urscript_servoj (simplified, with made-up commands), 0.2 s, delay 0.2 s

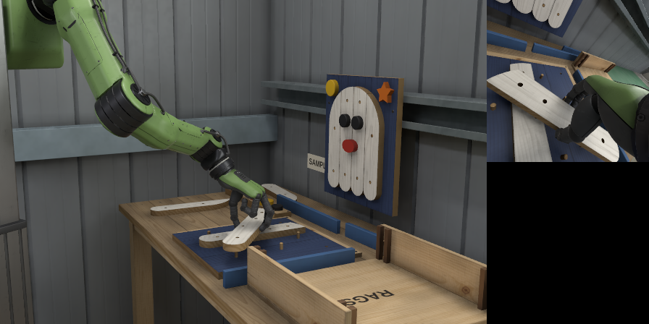R joints -25 44 100 -69 93, 305 -491 74, 1 -3 -100, 32 -95 3, 49, tips 16 14 124, 24 78 125, 6 78 125, -10 43 55. Torso joints 917. Base. Camera -811 -1253 486, 80 56 -19, 57 -82 0
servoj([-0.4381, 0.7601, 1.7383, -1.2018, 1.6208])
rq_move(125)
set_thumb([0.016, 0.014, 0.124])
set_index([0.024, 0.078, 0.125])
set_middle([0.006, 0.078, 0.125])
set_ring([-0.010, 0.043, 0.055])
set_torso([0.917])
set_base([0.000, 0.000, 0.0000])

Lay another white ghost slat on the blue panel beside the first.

servoj([-0.2749, 0.6858, 1.6488, -1.4228, 1.7306])
rq_move(164)
set_thumb([0.015, 0.023, 0.123])
set_index([0.023, 0.073, 0.125])
set_middle([0.006, 0.074, 0.124])
set_base([0.000, 0.000, -0.0001])
